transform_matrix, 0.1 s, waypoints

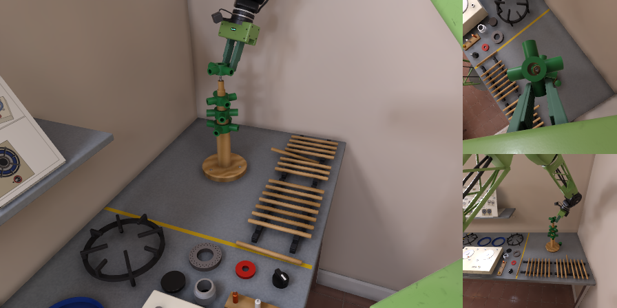R 931 52 333, -15 41 -90, 94 35 0, 21. Base. Camera 24 465 688, 76 -35 -54, -43 -90 -3
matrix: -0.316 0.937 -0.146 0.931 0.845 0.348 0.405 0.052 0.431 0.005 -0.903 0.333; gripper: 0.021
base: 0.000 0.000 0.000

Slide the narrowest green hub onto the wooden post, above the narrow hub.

matrix: -0.317 0.937 -0.146 0.930 0.845 0.349 0.406 0.052 0.431 0.005 -0.902 0.329; gripper: 0.000
